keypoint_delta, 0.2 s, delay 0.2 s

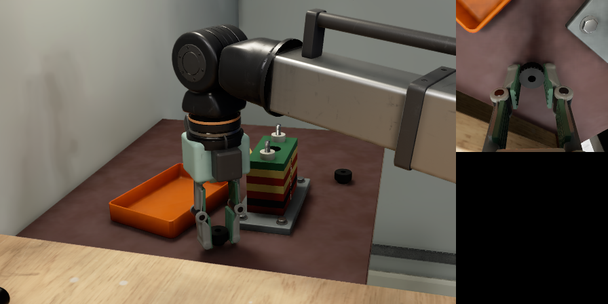R -23 372 668, 0 100 0, 93 0 37, 25. Base. Camera 399, -1 36 93, 100 3 0

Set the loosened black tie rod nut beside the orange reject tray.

R500509500506501502494501497 B500500500
